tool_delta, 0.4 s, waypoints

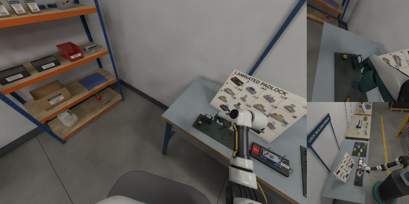R 400 613 382, 1 100 -1, -24 1 97, 19, tips 15 23 125, 15 70 126, 6 43 74, -10 40 66, -22 39 59. Base. Camera 691, 0 73 69, 100 0 0

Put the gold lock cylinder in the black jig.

R542548511499501434499t500500500i500500500m500500500r500500500l500500499 B499500500
